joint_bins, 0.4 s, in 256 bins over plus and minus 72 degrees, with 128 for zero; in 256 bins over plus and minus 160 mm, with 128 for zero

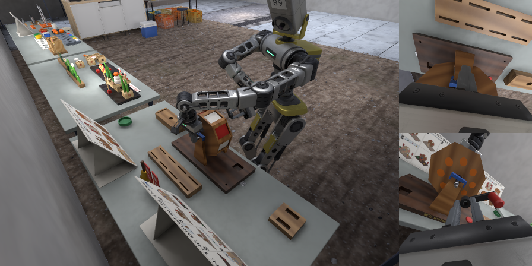R joints 82 -24 -133 104 -3 -106 -99, 346 166 177, 91 40 -7, 32 -60 73, 23. L joints 85 31 -84 39 91 -97 -142, 570 326 181, -15 -9 -98, 50 -87 0, 0. Torso joints 443. Base. Camera 662 1037 800, -13 -77 -63, -98 17 -1

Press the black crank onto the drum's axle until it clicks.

120 130 130 113 111 143 105 0 127 131 128 134 128 129 130 1 129 128 128 128
